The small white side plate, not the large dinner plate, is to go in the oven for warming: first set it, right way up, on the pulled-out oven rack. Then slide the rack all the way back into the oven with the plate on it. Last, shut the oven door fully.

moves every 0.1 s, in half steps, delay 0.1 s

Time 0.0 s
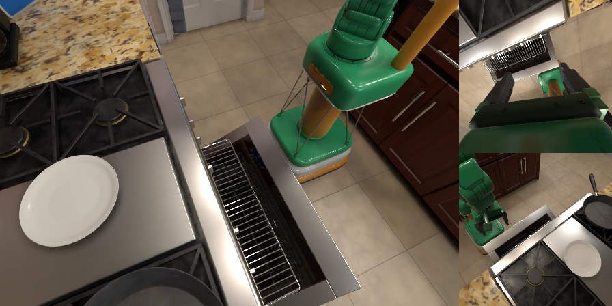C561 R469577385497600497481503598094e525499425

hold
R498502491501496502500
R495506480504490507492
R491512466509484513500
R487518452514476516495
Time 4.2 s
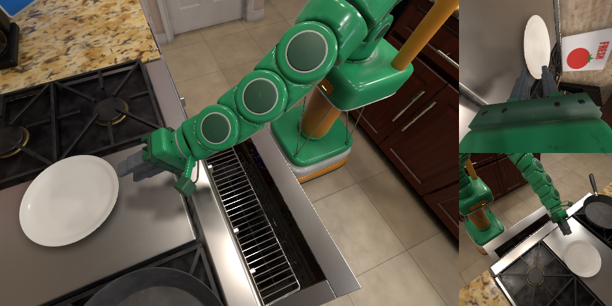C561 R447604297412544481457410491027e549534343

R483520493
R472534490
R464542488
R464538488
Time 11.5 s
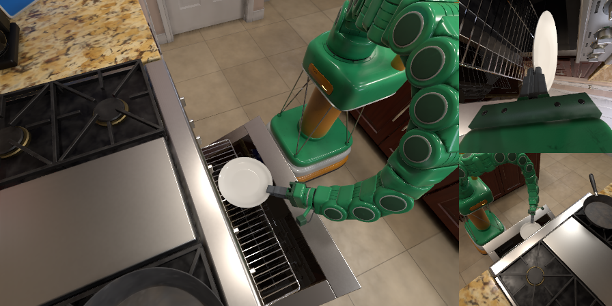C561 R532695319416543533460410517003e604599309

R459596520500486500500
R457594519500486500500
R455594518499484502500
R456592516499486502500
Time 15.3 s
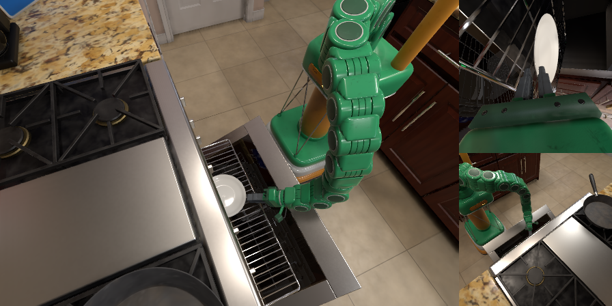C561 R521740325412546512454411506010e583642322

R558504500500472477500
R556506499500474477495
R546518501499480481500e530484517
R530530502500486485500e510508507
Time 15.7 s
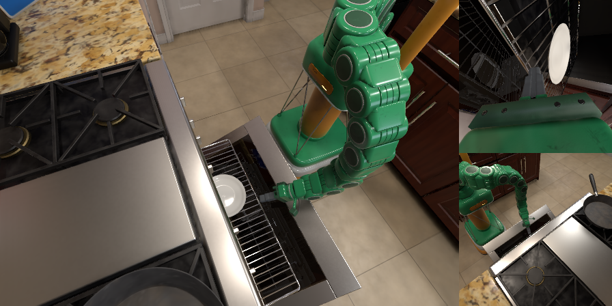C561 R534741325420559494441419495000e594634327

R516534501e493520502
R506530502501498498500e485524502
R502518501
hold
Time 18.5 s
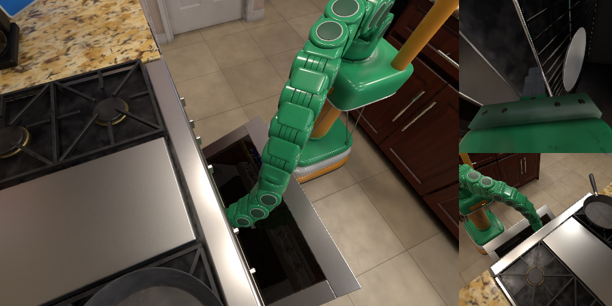C561 R470749298424564490436423491000e536644329

hold
hold
R518498501
R543498508
R577498520
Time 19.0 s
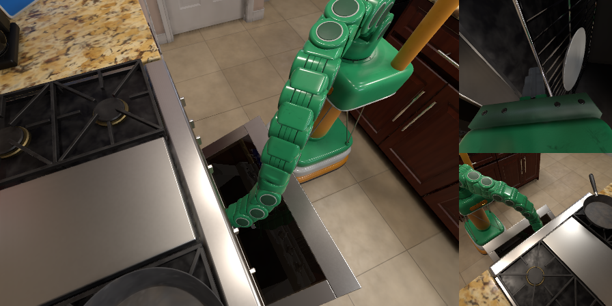C561 R471748298424564490437423491000e536644329

R599496526501500498500
R608496531
R610496531501502496500
R610498531502502494500
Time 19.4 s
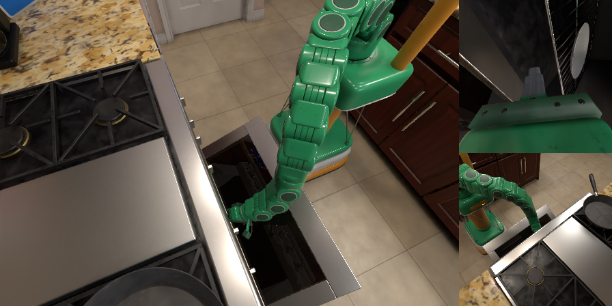C561 R490747303424564488436423491000e548639327

R610496531502502494500
R610496531502502494500
R610496531504502493500
R611496534504502493500
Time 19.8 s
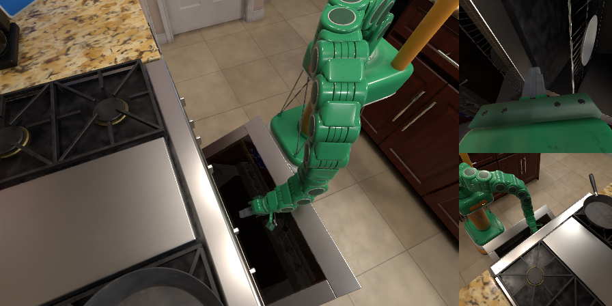C561 R513747310427567488433426491000e567634325

R612496532502504492500
R609496533502504492500
R609496533504502493500
R608494531502502492500
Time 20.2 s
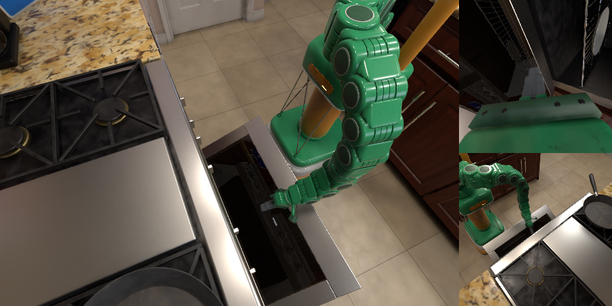C561 R537746317431571490429430491000e589630324

R610494529502502492500
R609494533504502495500
R609496535504502493500
R609496533502502492500
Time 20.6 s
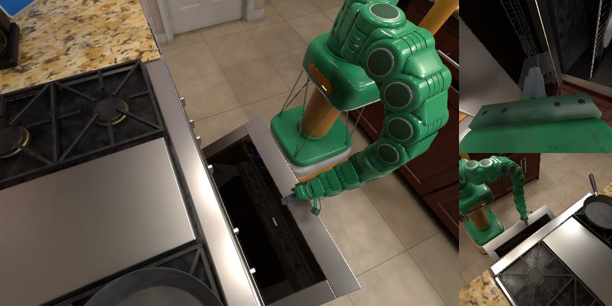C561 R560745324435575490426434490000e615628327

R610496531502502492500
R610496531502502492500
R601498531502502494500
R586512527502502494500
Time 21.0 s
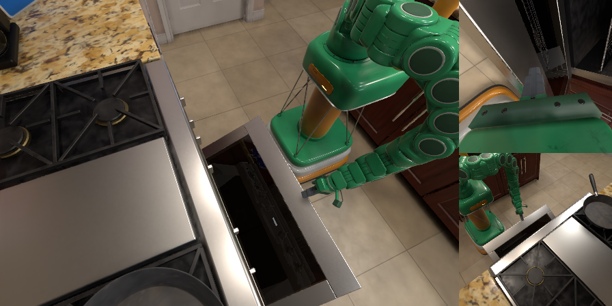C561 R584744331439579491422438490000e640625333

R569530522
R542552514502502499500e502544486
R519572507e463562477
R501578502501500498500e439568481
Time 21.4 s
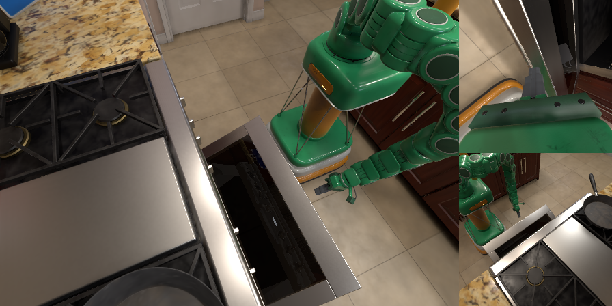C561 R598750335441580492420440490000e651630335

R491572502
R477558500
R472544496
R472516496
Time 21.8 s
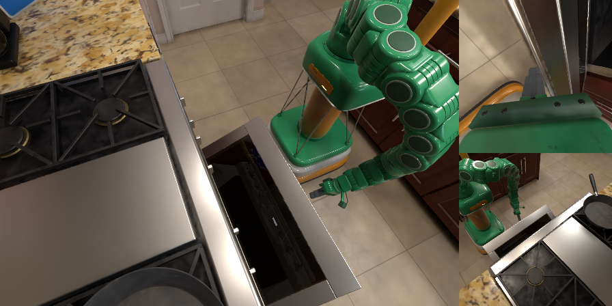C561 R597766336441581494420441490000e637645331

R476490497
R476470495
R475456493499500502500
R466440488
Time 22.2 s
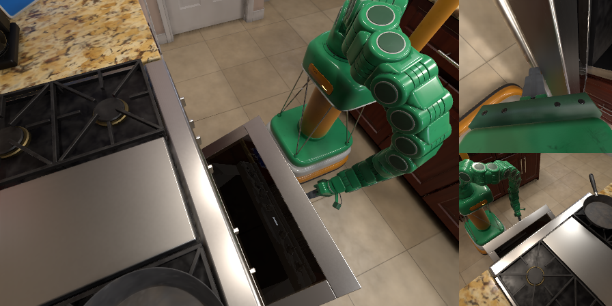C561 R592765335442581493420442490000e632644330

R459432484499500504500
R450420479498500506500
R444414478500502508500
R441412475
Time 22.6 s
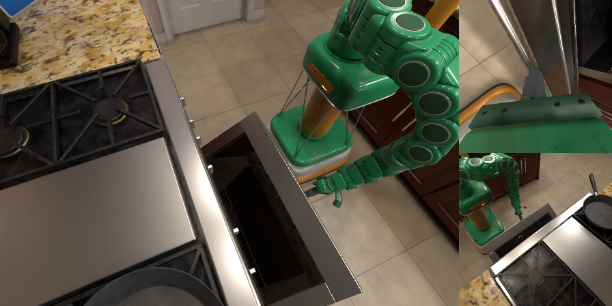C561 R584750332441580492421440490000e636631331

R438414476500502506500
R435418471500500508500
R432420470500500508500
R428422469500500508500
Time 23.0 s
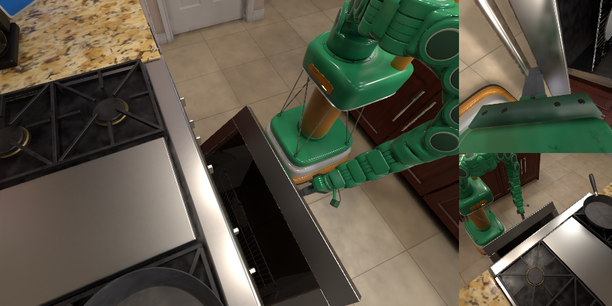C561 R572732327438578492423437490000e636616330

R426426467498500508500
R423430463497500510500
R421434465499500512500
R417438464498500514500
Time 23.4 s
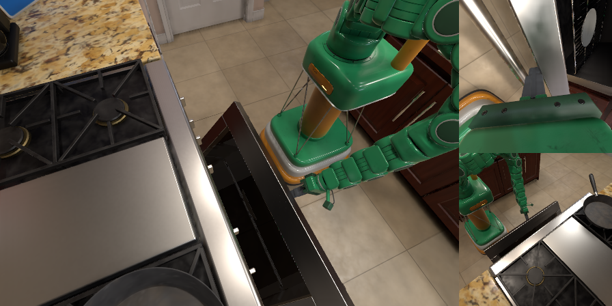C561 R557716321434574491426433490000e627604327

R413444463498500514500
R410450464498500514500
R409454463498500514500
R408462465498500514500
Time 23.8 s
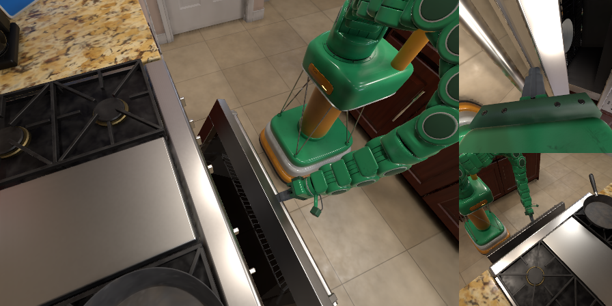C561 R538703312427568491433426491000e612595322

R405466467498500514500
R408472465499500512500
R410476466499498512500
R421480471497498512500
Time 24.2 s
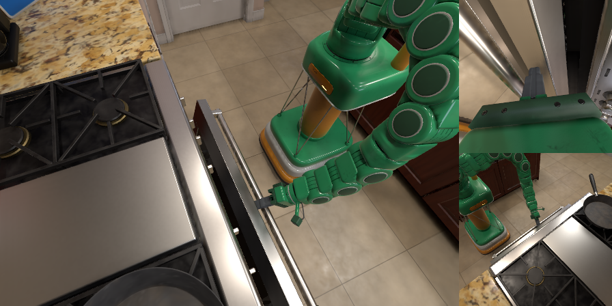C561 R518696304421560491440420493000e594592319

R434486475497498510500
R446488476498498508500
R459492484498498506500
R479500492499500502500
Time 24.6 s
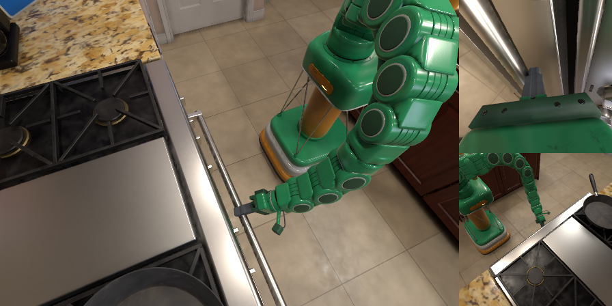C561 R501691298416554490447416493000e579593318

R489502495
R494504498500500500500
R494504498
R496504499
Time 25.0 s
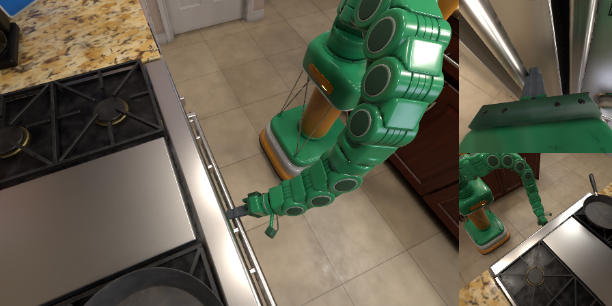C561 R496690296415551489449414493000e575594319

R494506498501502498500
R492506498500502500500
R488506497
R477504491499500502500
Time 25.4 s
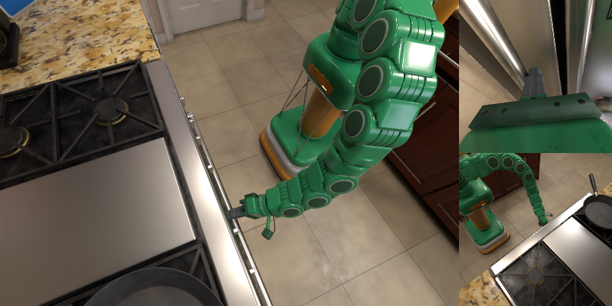C561 R494690295414550489450414494000e573594318

R476500489
R479500492499500502500
R485500494499500502500
R493500496
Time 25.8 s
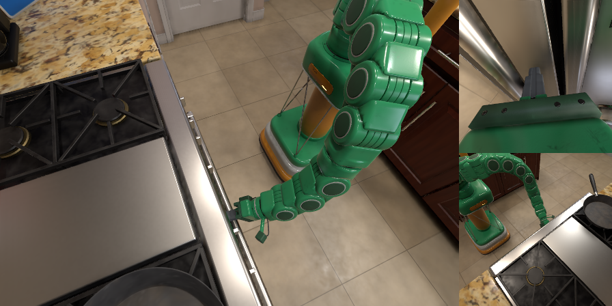C561 R489690293413549490451413494000e567596318

hold
hold
R511492499
R529484500
R555476503
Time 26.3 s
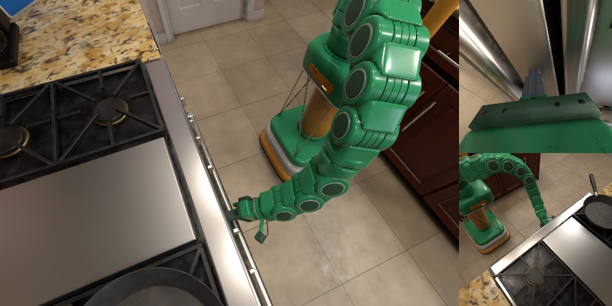C561 R489690293413548490452413494000e568596318

R574468509500500500510
R585462510500500500509e593460489
R585458508500502500523
R587462510502502501500
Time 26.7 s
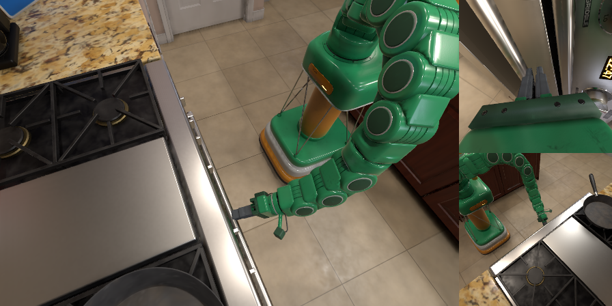C561 R504683294413549488452413494008e584589317

R587462508502502501540
R585462508502502501540
R579464508502502501540
R559474506500502500540
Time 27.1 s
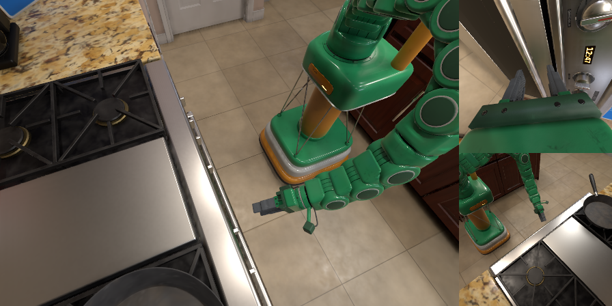C561 R522675297413548488452412494053e605581318

R539484503500502500527
R520492502
hold
hold
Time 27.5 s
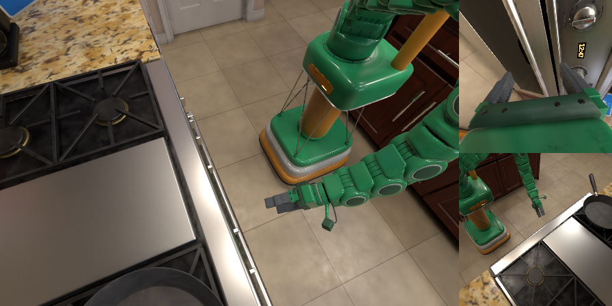C561 R531671298413548489452412494094e614577319

hold
hold
hold
hold
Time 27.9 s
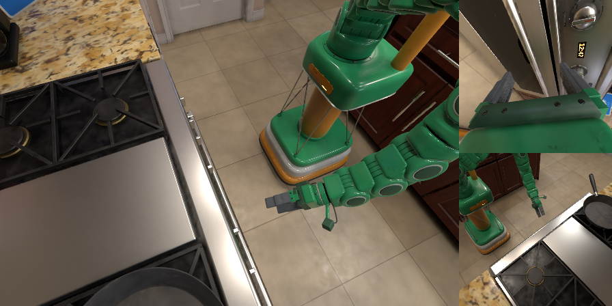C561 R531671298413548489452412494094e614577319

hold
hold
hold
hold
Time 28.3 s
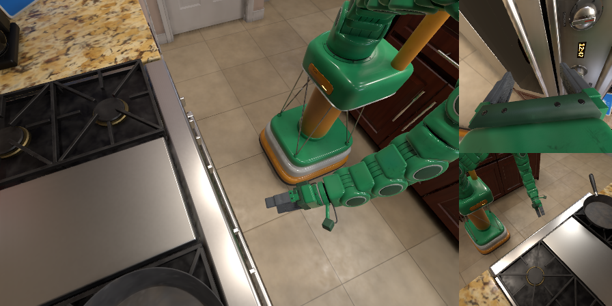C561 R531671298413548489452412494094e614577319

done
